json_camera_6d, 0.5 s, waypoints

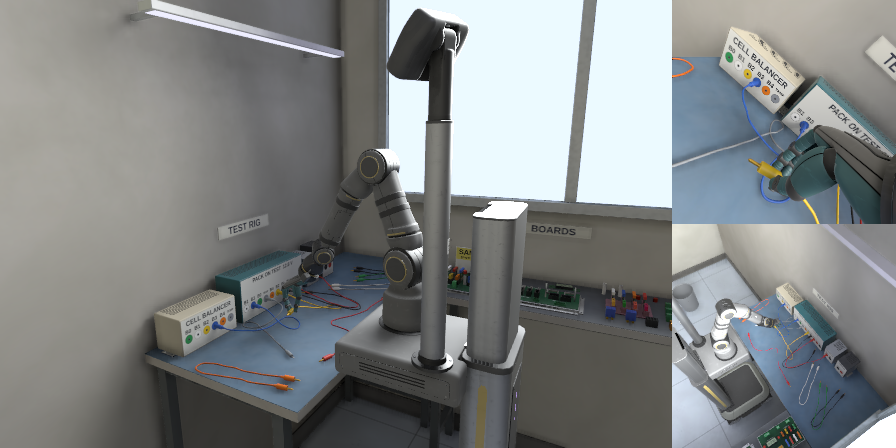R -136 260 1334, -1 99 12, -85 -7 52, 6, tips 9 28 105, 17 46 106, 3 47 105. Base. Camera 625, -2 -98 -22
{"arm": {"position": [-0.136, 0.260, 1.334], "rotation": [-0.529, 0.092, -0.844, -0.849, -0.073, 0.524], "gripper": 0.006, "thumb": [0.009, 0.028, 0.105], "index": [0.017, 0.046, 0.106], "middle": [0.003, 0.047, 0.105]}, "base": [0.000, 0.000, 0.000]}

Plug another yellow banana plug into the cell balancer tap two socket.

{"arm": {"position": [-0.138, 0.224, 1.326], "rotation": [-0.528, 0.091, -0.844, -0.849, -0.072, 0.523], "gripper": 0.000, "thumb": [0.015, 0.050, 0.096], "index": [0.017, 0.031, 0.100], "middle": [0.004, 0.040, 0.102]}, "base": [0.000, 0.000, 0.000]}
